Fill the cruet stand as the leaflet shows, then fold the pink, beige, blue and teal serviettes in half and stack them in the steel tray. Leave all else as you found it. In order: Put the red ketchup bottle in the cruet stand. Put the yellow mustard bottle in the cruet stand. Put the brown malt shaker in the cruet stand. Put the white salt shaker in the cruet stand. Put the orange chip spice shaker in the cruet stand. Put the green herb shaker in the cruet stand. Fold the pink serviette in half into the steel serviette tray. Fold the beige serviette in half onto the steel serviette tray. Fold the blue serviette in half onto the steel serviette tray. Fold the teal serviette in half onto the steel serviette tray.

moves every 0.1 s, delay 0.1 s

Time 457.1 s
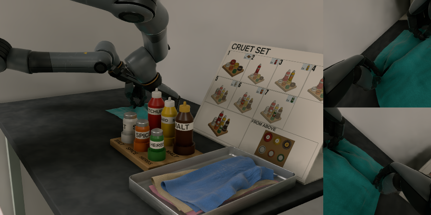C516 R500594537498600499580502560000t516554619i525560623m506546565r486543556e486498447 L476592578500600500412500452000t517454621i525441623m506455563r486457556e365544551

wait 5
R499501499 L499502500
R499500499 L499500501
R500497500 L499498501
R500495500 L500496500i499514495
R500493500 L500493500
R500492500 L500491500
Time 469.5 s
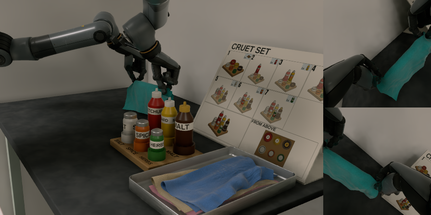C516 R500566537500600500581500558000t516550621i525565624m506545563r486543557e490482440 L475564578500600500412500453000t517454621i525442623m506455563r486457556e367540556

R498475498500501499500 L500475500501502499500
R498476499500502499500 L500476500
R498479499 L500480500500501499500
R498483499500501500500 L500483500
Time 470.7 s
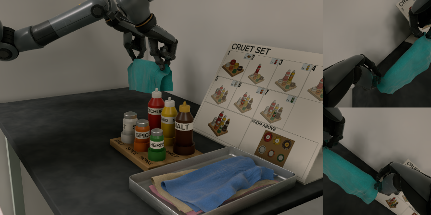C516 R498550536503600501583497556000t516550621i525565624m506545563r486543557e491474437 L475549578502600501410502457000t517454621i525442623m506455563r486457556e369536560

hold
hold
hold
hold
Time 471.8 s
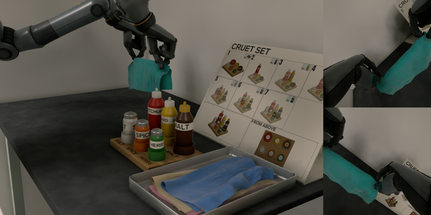C516 R497548536503600502585496553000t516550621i525565624m506545563r486543557e491473437 L475547578503600502409503459000t517454621i525442623m506455563r486457556e369536561

R491480495501505498500 L499480499501506498500
R489477494500507498500 L499478499501507498500
R487476494500508498500 L499477498501507498500
R485478494501507497500 L498477498501507498500
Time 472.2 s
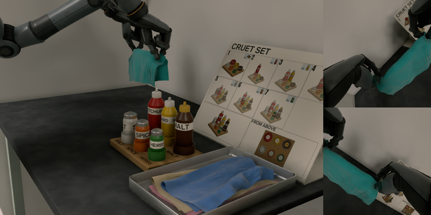C516 R493539533506600502589493545000t516550621i525565624m506545563r486543557e490468437 L475538577506600502406506468000t517454621i525442623m506455563r486457556e370533563

R484479493501507497500 L497478497501508497500
R483481491501508497500 L496481496501508497500
R480483490500509497500 L494483494501508497500
R478485490500509497500 L493485493500509497500
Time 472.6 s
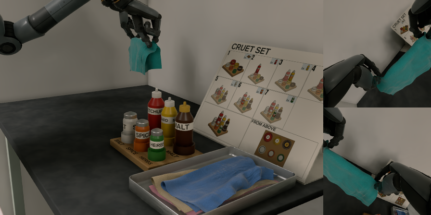C516 R486530530511599504593488535000t516550621i525565624m506545563r486543557e489463438 L474529576510599503403511479000t516454621i525442623m506455563r486457556e369532565

R477487490500509497500 L492487492500509496500
R477488490500509496500 L492488492500509496500
R479490490500508497500 L492489492500508497500
R482491491500507498500 L493491493501507498500
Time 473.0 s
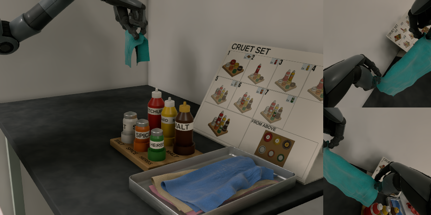C516 R477525525517599502596483522000t516550621i525565624m506545563r486543557e487460443 L471523572516599502402517493000t516454621i525442623m506455563r486457556e366532566

R486493493500506498500 L495493494501505498500
R489495495500504498500e495492509 L497495496500504498500
R492497497500503499500e495490507 L498496498500503499500
R495497498e496491504 L498497499500502500500
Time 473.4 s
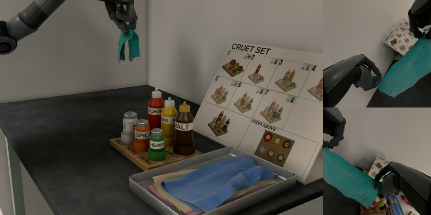C516 R471522522520598502597480514000t516550621i525565624m506545563r486543557e485457447 L469520570520598502402520500000t516454621i525442623m506455563r486457556e364532566

Re497495502
hold
hold
R500500500
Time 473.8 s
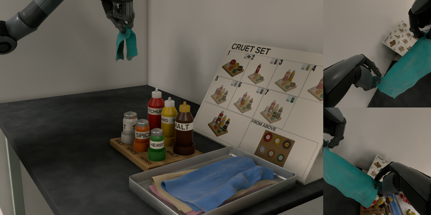C516 R470521522520598501597480513000t516550621i525565624m506545563r486543557e485455447 L468520570519598501402519501000t516454621i525442623m506455563r486457556e364532566

hold
hold
hold
L499500499
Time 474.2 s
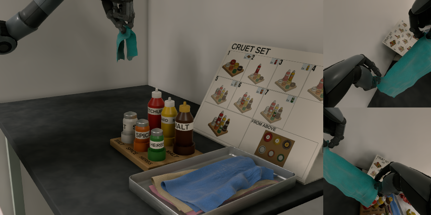C516 R470521522520598501597480513000t516550621i525565624m506545563r486543557e485455447 L468520570519598501402519501000t516454621i525442623m506455563r486457556e364532566

R500501500
hold
L500499500
hold
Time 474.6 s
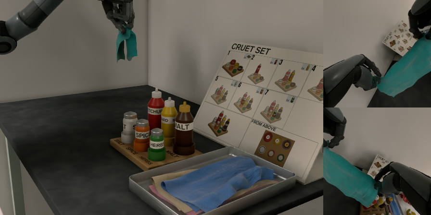C516 R470522522520598501597480513000t516550621i525565624m506545563r486543557e485456447 L468520570519598501402519501000t516454621i525442623m506455563r486457556e364532566

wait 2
L500500500 B500500498
B500500492
B500500481
L501500499 B500500469
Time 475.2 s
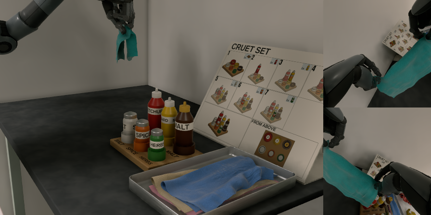C516 R471522520520598501597480511000t516550621i525565624m506545563r486543557e484456445 L470520568520598501402519503000t516454621i525442623m506455563r486457556e367532566

B500500459
R501499498 B500500451
R501499498 L501499498 B500500443
R500500499500501500500 B500500437
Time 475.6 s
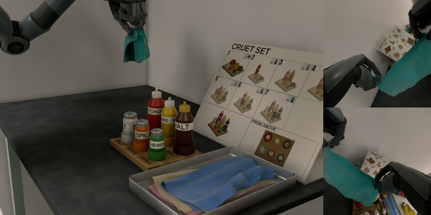C516 R480521505520598498598480497000t516550621i525564624m506545563r486543557e482455428 L486520552519598498403519517000t516454621i525442623m506455563r486457556e382532565

L500500499 B500500431
R500500499 B500500426
L500500499 B500500422
B500500419
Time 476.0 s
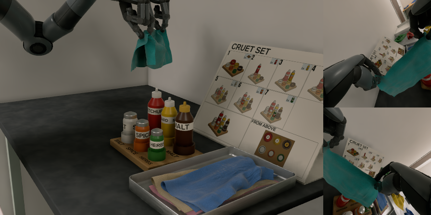C516 R487522483519598494595480478000t516550621i525564624m506545563r486543557e473456405 L502520528519598494408519535000t516454621i525442623m506455563r486457556e406532560

B500500419
B500500419
B500500422
B500500425
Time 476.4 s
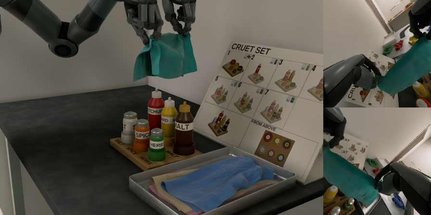C516 R490522454517598490587480455000t516550621i525564624m506545563r486543557e457456381 L515520494517598490420519556000t516454621i525442623m506455563r486457556e430532548

B500500430
B500500436
B500500444
B500500452
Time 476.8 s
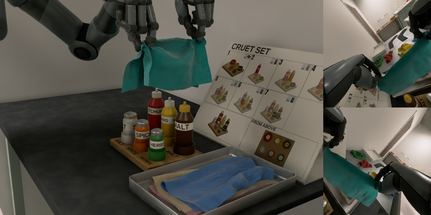C516 R487522429514598486576480438000t516550621i525564624m506545563r486543557e441456365 L520520463514598487433519572000t516454621i525442623m506455563r486457556e447532534

B500500461
L500500502 B500500470
R500500502 B500500481
B500500491
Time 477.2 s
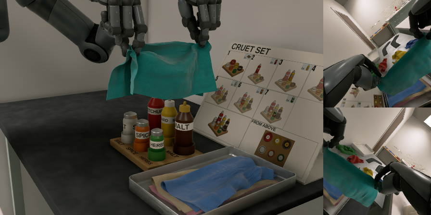C516 R483522416513598485569480430000t516550621i525564624m506545563r486543557e432456359 L520520447513598486441519579000t516454621i525442623m506455563r486457556e454532527

L500500502
hold
hold
hold
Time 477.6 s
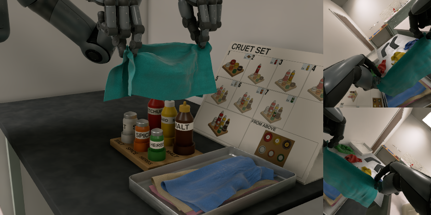C516 R483522416513598485568480430000t516550621i525564624m506545563r486543557e432456359 L520520446513598485442519579000t516454621i525442623m506455563r486457556e454532527

hold
hold
hold
hold
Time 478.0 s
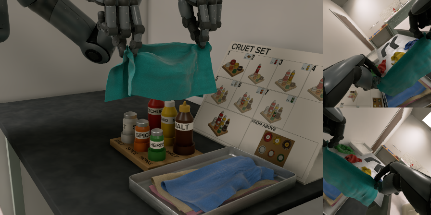C516 R483522415513598485568480430000t516550621i525564624m506545563r486543557e432456359 L520520446513598485442519579000t516454621i525442623m506455563r486457556e454532527

hold
hold
hold
hold
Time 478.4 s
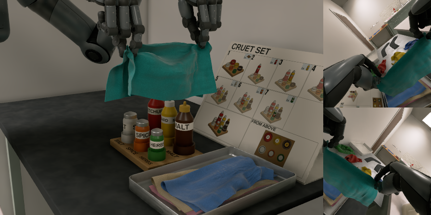C516 R483522415513598485568480430000t516550621i525564624m506545563r486543557e432456359 L520520446513598485442519579000t516454621i525442623m506455563r486457556e454532527

R502501499 L502501499
R505503498 L505502498
R508505496 L508504496
R510506495500501500500 L510506494500501500500
R512508494 L513507493
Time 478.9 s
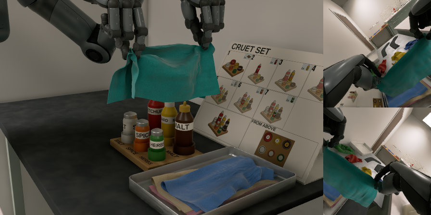C516 R486523414512598485568480429000t516550621i525564624m506545563r486543557e432457359 L523522444513598485442519579000t516454621i525442623m506455563r486457556e455531525

R515510493500501500500 L516508492499501500500
R517511492499501499500 L518509491
R518511491499501499500 L519510490499501499500
R519511491 L520510490
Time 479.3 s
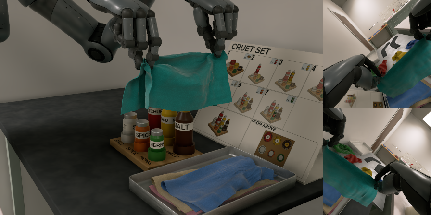C516 R493528411513598483567479428000t516550621i525564624m506545563r486543557e434459360 L531525440512598484444520580000t516454621i525442623m506455563r486457556e458530522

R519512491500501500500 L520510490
R519513491 L520510489500501500500
R519512491500501499500 L520511489499501500500
R519511491499502499500 L520510490499501499500
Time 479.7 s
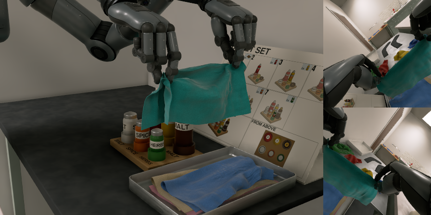C516 R501533407512598483566479428000t516550621i525564624m506545563r486543557e435463361 L538529436512598484444520581000t516454621i525442623m506455563r486457556e461528516

R518512492 L520510490
R518512491 L520510490499501500500
R519512491500501499500 L520510490
R519511491 L519510489500501499500
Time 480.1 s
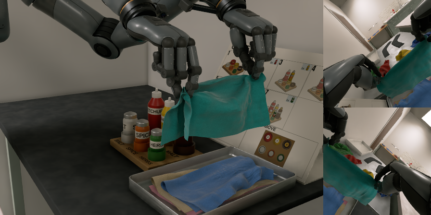C516 R509538403512598482565478427000t516550621i525564624m506545563r486543557e437467363 L547534432512598482445521581000t516454621i525442623m506455563r486457556e465525511

R519512491500501500500 L519511489500501499500
R518513491499501500500 L519511491499501499500
R517514492499501499500 L518512491499501499500
R515515493 L516514492
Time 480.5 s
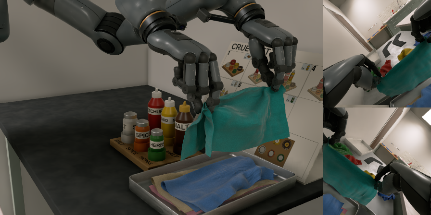C516 R518545399512597481563478426000t516550621i525564624m506545563r486543557e439471366 L557539427512597481447523582000t516454621i525442623m506455563r486457556e468521504

R513517493 L514515492
R511519494 L511517492
R510521494499501499500 L510519493499501499500
R509522494 L509521494
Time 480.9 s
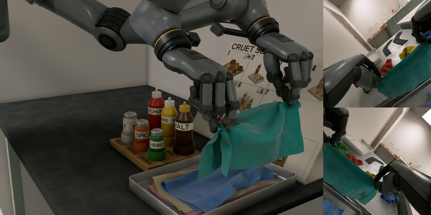C516 R523552397512597481563477425000t516550621i525564624m506545563r486543557e441476369 L562546423512597481447523582000t516454621i525442623m506455563r486457556e469518498

R508522495 L509520495
R507522496 L506520495
R505521496 L504520496
R502520498 L502518498
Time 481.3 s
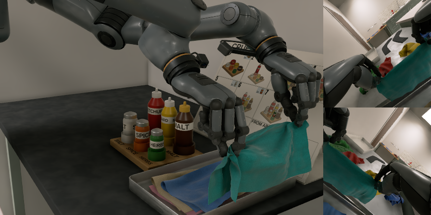C516 R527563395513597480562477425000t516550621i525564624m506545563r486543557e442482372 L566556421513597480448524582000t516454621i525442623m506455563r486457556e470517493

R501517499 L501516500
R500514500 L500513500
R500510500499500499500 L500510500
R500507501 L500506500
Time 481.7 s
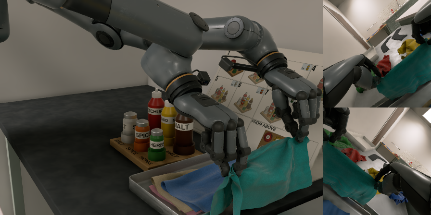C516 R527569394513597480562476425000t516550621i525564624m506545563r486543557e443486374 L566562421513597480448524582000t516454621i525442623m506455563r486457556e469517491

R500505500 L500503500
hold
hold
hold
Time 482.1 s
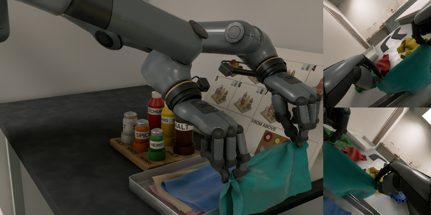C516 R527571394513597479562476425000t516550621i525564624m506545563r486543557e443487374 L566563421513597480448524582000t516454621i525442623m506455563r486457556e469517491

hold
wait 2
R499499499
hold
hold
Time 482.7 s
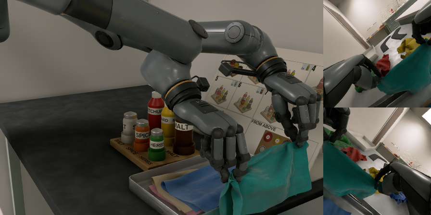C516 R527570394513597479562476425000t516550621i525564624m506545563r486543557e443487374 L566563421513597480448524582000t516454621i525442623m506455563r486457556e469517491

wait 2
R499500502 L499501502
R498501503501500501500 L497501504
R497501505 L496501505501500500500
R496501506501500501500 L495501507501500501500
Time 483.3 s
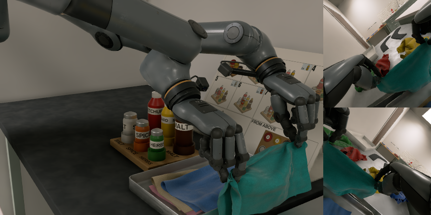C516 R526571395513597480562477425000t516550621i525564624m506545563r486543557e443487374 L565563422513597480448524582000t516454621i525442623m506455563r486457556e469519493

R495501509502500501500 L494501508501500501500
R494501509502500501500 L493503510502500501500
R493502510502500501500 L493502511502500501500
R494502510502500501500 L493502511502500502500
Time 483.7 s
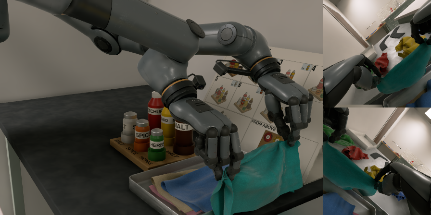C516 R524571399511598483562480425000t516550621i525564624m506545563r486543557e443487374 L562564426512598483447521582000t516454621i525442623m506455563r486457556e467522497

R494502510502500502500 L493503511502500502500
R494503509502500502500 L493504511502500502500
R494503509502500501500 L493504510502500501500
R494503509502500501500 L493504510502500501500
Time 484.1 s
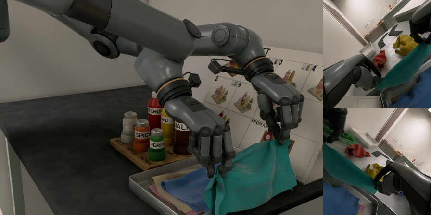C516 R521573403509599486563483424000t516550621i525564624m506545563r486543557e443487375 L559566431509599486447517583000t516454621i525442623m506455563r486457556e465525501

R494504509502500502500 L493505510502500502500
R495505508503500502500 L494506510502500502500
R496504507 L495505508502500501500
R496503506502500501500 L495505508502500501500
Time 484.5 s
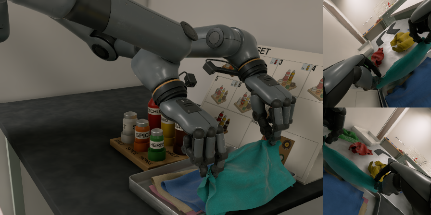C516 R519574407507599489563487423000t516550621i525564624m506545563r486543557e443488375 L557568435507599489446513583000t516454621i525442623m506455563r486457556e464527505

R496503506 L495503506502500501500
R497502504501500501500 L497502505
R498502503 L498502503501500501500
R499501501501500500500t503511496 L499502502
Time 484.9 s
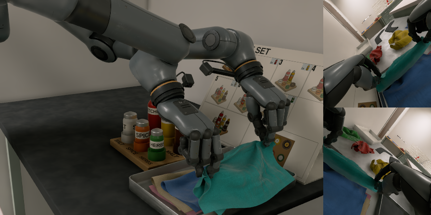C516 R517576409505599491563489423000t516550621i525564624m506545563r486543557e443489376 L555570438506599491446511584000t516454621i525442623m506455563r486457556e463528506

hold
Ri499488496
Ri499487496
hold
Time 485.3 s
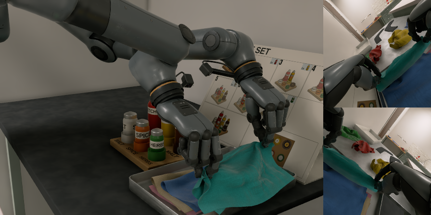C516 R517576409506599491563490423000t516550622i525564624m506545563r486543557e443489375 L555570438506599491446511584000t516454621i525442623m506455563r486457556e463528506

hold
R499501501t503512495 L499500502
R498502503501500501500 L498502503501500500500
R497503504 L497504505502500501500
R497503505502500501500 L496504506
